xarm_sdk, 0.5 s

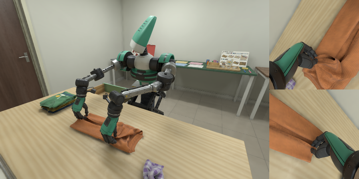R 639 -128 813, -35 -1 -94, 94 4 -35, 4, tips 15 40 123, 21 58 125, 4 59 125, -12 58 121, -28 60 109. L 686 158 819, -35 12 -93, -88 28 37, 3, tips 16 -40 123, 21 -58 125, 4 -58 125, -13 -58 121, -28 -60 110. Base. Camera 1050 518 1286, -78 -49 -38, -53 85 -1
right.set_servo_cartesian([638.6, -127.9, 812.8, -159.5, -0.2, 92.4])
right.set_gripper_position(33)
right.move_thumb(15.4, 39.7, 123.0)
right.move_index(20.6, 58.1, 125.0)
right.move_middle(3.9, 58.6, 124.6)
right.move_ring(-12.3, 57.8, 121.3)
right.move_little(-27.7, 59.7, 109.3)
left.set_servo_cartesian([686.5, 157.6, 818.9, 158.1, 0.2, -107.9])
left.set_gripper_position(31)
left.move_thumb(15.7, -39.7, 123.1)
left.move_index(21.2, -58.1, 124.6)
left.move_middle(3.9, -58.2, 125.2)
left.move_ring(-12.6, -58.1, 121.5)
left.move_little(-28.0, -59.6, 109.6)
base.move(0.0, 0.0, 0.0)

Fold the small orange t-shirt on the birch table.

right.set_servo_cartesian([651.1, -127.4, 817.1, -159.9, -0.3, 93.0])
right.set_gripper_position(266)
right.move_thumb(15.1, 24.6, 124.3)
right.move_index(20.7, 69.6, 125.8)
right.move_middle(3.9, 69.7, 125.3)
right.move_ring(-12.4, 69.6, 121.3)
right.move_little(-27.7, 72.2, 109.3)
left.set_servo_cartesian([698.1, 153.9, 823.0, 158.7, -0.2, -108.5])
left.set_gripper_position(267)
left.move_thumb(15.1, -23.6, 124.2)
left.move_index(21.3, -69.3, 125.2)
left.move_middle(3.8, -69.2, 125.1)
left.move_ring(-12.6, -70.2, 121.5)
left.move_little(-27.8, -72.4, 109.6)
